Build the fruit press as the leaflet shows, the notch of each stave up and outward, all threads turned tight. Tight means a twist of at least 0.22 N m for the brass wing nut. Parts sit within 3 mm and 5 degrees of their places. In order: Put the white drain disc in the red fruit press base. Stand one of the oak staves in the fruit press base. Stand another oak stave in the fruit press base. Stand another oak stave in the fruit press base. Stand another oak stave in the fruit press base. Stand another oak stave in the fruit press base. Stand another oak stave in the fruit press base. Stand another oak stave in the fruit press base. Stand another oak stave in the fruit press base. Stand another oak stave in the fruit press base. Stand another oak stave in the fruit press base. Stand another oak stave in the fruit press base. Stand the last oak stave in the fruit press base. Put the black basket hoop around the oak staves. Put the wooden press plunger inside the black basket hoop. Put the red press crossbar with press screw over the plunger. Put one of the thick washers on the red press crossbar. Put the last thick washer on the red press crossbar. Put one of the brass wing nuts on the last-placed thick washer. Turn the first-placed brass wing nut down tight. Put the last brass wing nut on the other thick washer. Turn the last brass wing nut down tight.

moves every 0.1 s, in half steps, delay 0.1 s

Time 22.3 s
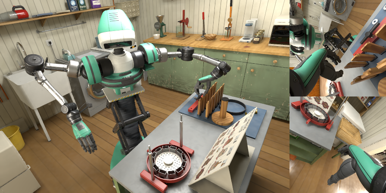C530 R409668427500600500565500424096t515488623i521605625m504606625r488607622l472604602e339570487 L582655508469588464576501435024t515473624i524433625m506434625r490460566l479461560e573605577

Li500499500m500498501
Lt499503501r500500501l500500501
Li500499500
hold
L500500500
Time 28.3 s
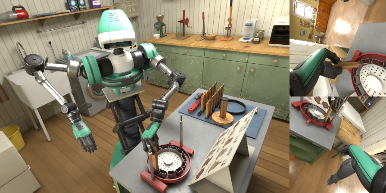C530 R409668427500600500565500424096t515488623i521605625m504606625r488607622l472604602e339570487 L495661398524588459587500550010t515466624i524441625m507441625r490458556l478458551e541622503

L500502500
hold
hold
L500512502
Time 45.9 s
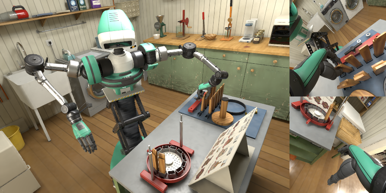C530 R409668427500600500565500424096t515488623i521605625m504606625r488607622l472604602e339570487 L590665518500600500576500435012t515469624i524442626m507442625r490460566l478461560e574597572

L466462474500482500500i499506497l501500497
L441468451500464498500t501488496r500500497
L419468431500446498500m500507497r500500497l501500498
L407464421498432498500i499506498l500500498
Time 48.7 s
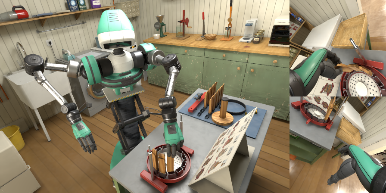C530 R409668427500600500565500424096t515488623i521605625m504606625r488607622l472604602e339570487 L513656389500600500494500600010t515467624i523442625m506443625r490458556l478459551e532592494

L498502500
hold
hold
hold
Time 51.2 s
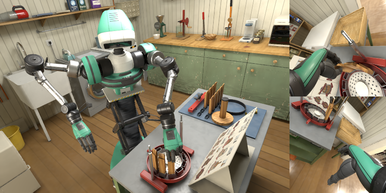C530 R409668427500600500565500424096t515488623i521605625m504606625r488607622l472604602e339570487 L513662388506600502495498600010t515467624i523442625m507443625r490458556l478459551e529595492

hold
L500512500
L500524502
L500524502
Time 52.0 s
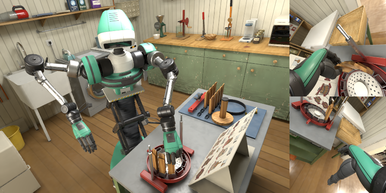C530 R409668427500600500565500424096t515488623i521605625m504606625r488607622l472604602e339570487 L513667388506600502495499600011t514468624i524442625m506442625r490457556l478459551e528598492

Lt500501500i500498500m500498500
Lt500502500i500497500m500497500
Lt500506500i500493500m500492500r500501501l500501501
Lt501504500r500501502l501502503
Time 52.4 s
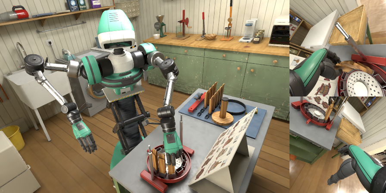C530 R409668427500600500565500424096t515488623i521605625m504606625r488607622l472604602e339570487 L513667388506600502495498600016t514470624i524439625m506439625r490457556l478459551e528598492

L500498500t501502500m500496500r500500505l501502505
Lr500501504l501501503
Lr500501506l500500502
Lr500501505l500500502
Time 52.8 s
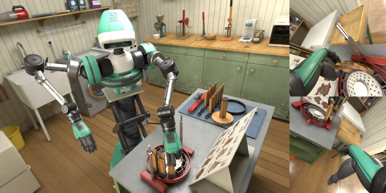C530 R409668427500600500565500424096t515488623i521605625m504606625r488607622l472604602e339570487 L513667388506600502495498600025t515473624i524434625m506434625r490459561l478461555e528598492

L500494500r500501504
L500470500r500500502
L500444502500502500500r500500501l501500502e510466506
L506436508500504500500r500500501e520460512
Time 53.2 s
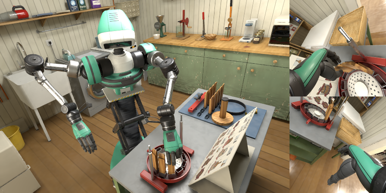C530 R409668427500600500565500424096t515488623i521605625m504606625r488607622l472604602e339570487 L513661388506600502496499600025t515473624i524434625m506434625r490460565l478461558e529595493

L516444520500510500500e536460520
L539458544500520502500l500500501
L561470569502532502500
L577482587502542502500
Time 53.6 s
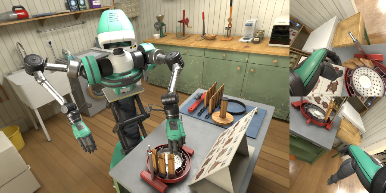C530 R409668427500600500565500424096t515488623i521605625m504606625r488607622l472604602e339570487 L520652397506600501510498599025t515473624i524434625m506434625r490460566l479461559e543588501

L585488597502550502500
L587496601504556502500e587520589
L585498601504560502500
L583500601504562502500
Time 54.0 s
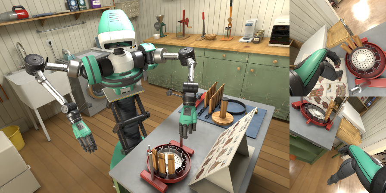C530 R409668427500600500565500424096t515488623i521605625m504606625r488607622l472604602e339570487 L538650417505600500547498588025t515473624i524434625m506434625r490460566l478461559e562591520

L583500603504566500500
L581500603504568500500e529522556
L579502605504570502500e521514546
L575504609504570502500e516510540
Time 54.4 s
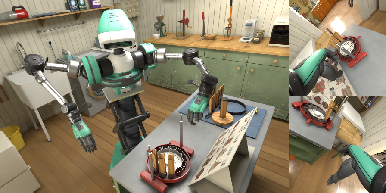C530 R409668427500600500565500424096t515488623i521605625m504606625r488607622l472604602e339570487 L556650439505600499583496555025t515473624i524434625m506434625r490460566l478461559e570596533

L573504611502570502500e514510534
L571504611502570502500e510506532
L569506613504568502500e508504528
L569506613504566502500e508502526
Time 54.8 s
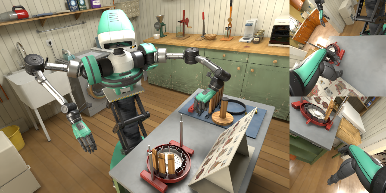C530 R409668427500600500565500424096t515488623i521605625m504606625r488607622l472604602e339570487 L569650459504600497599497514025t515473624i524434625m506434625r490460566l478461559e572597539

L569506613504566502500e506500530
L569504611504562502500e506500530
L571504611506558502500e504498534
L571506613506554500500e506498538
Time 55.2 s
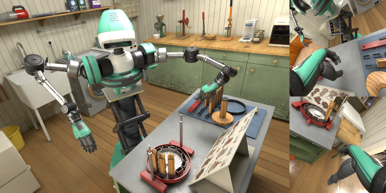C530 R409668427500600500565500424096t515488623i521605625m504606625r488607622l472604602e339570487 L586651485501600497593499464025t515473624i524434625m506434625r490460566l478461559e574597549

L569506611504550500500e507486542
L565508603504542500500e503476544
L557510589504532500500e500474536
L535518554e500488518
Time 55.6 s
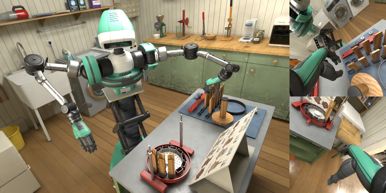C530 R409668427500600500565500424096t515488623i521605625m504606625r488607622l472604602e339570487 L598652505500600499579499439025t515473624i524434625m506434625r490460566l478461559e575595556

L512522520502506498500e500500506
L502518502e500502498
L500506500
hold
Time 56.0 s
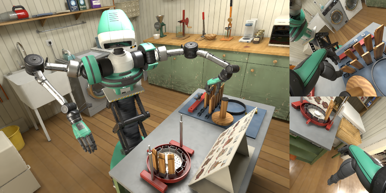C530 R409668427500600500565500424096t515488623i521605625m504606625r488607622l472604602e339570487 L601656509500600500576500435025t515473624i524434625m506434625r490460566l478461559e575593558

hold
hold
hold
L500526500
L498550500t500497500i500502500m500503500
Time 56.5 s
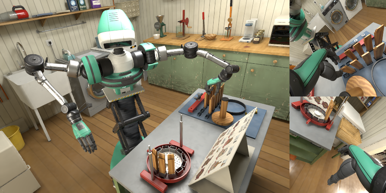C530 R409668427500600500565500424096t515488623i521605625m504606625r488607622l472604602e339570487 L601656509500600500576500435025t515473624i524434625m506434625r490460566l478461559e575593558

L498558500t500495500i500505500m500505500
L500552500500500500500m500505500
L500532500t500496500i500505500m500505500
L500510500t500496500i500505500m500505500
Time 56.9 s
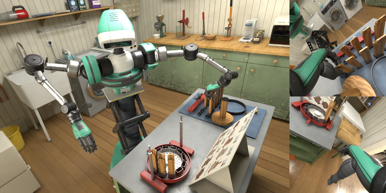C530 R409668427500600500565500424096t515488623i521605625m504606625r488607622l472604602e339570487 L601668509500600500576500435015t515469624i524438625m506439625r490460566l478461559e575597556

Lt500496500i500505500m500506500
Lt500501500i500505500m500501500
R500500500 Lt501495498i500501499m500502498r500500499
L500496500t501489496i499502498m499504497r500500497l501500498
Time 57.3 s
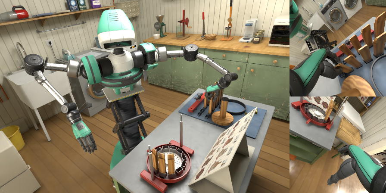C530 R409668427500600500565500424096t515488623i521605625m504606625r488607622l472604602e339570487 L601669509500600500576500435012t515469625i524442626m507442626r490460566l478461559e575597556

L500474500t502484495i499504498m499506497
L498452498500498500500t501487496r500500497l501500497
L484452494500494500500i499506498r500500497
L464466486500486500500r500500497l501500498
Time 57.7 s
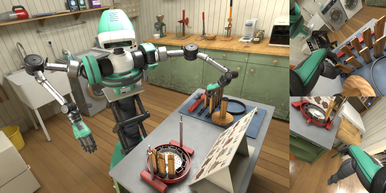C530 R409668427500600500565500424096t515488623i521605625m504606625r488607622l472604602e339570487 L601662509500600500577500436010t515466624i524441625m506442625r490460563l479461557e575595558

L434472475500472500500r500500497l500500498e500488526
L410472463498456498500
L393470455498444494500r500499497l500500498
L385466451496436492500
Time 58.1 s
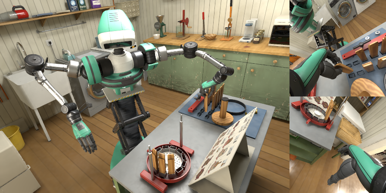C530 R409668427500600500565500424096t515488623i521605625m504606625r488607622l472604602e339570487 L585656503503600499590497456009t515466624i524441625m506442625r490460560l479461554e575594565

L387468439496428490500r500499498l500499498
L397472423498422490500e500488510
L413476405500420490500r500499498
L429478391502416490500
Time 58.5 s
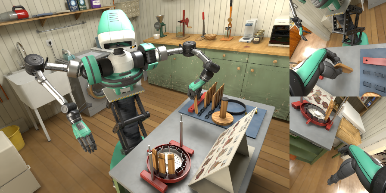C530 R409668427500600500565500424096t515488623i521605625m504606625r488607622l472604602e339570487 L563650489512599502599488508009t515466624i524441625m506442625r490459557l478460552e575592567

L445484381502414492500r499499499l500499499
L458486372500412494500
L472490370498412498500e493472420
L482492368496412500500r500499499l500499500e483466416
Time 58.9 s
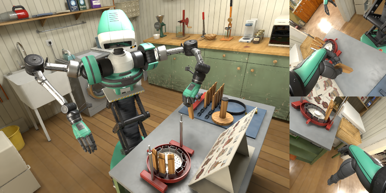C530 R409668427500600500565500424096t515488623i521605625m504606625r488607622l472604602e339570487 L552647464513598513575482564009t515466624i524441625m506442625r490458556l478459551e574587552

L484494368494412500500e477468412
L482498368490414500500e469470410
L476498370486416500500e459468406
L470500372484420500500e445464403
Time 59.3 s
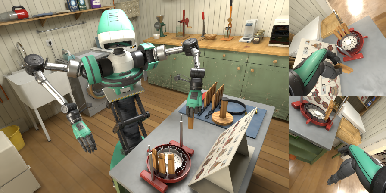C530 R409668427500600500565500424096t515488623i521605625m504606625r488607622l472604602e339570487 L548646440504599515529484594009t515466624i524441625m506442625r490457556l478458551e569582537

L460504376484424498500
L453508381486430496500
L441510385486436494500
L431516391488442492500
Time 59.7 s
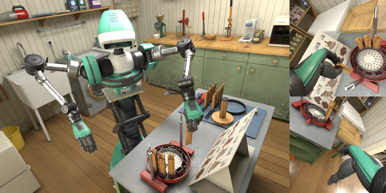C530 R409668427500600500565500424096t515488623i521605625m504606625r488607622l472604602e339570487 L539648414498600507475493596009t515466624i524441625m506442625r490457556l478458551e555576515

L429516401490458494500e395552407
L435518417494476496500t500489497e407572427
L463526452498488498500e437552459
L488534484
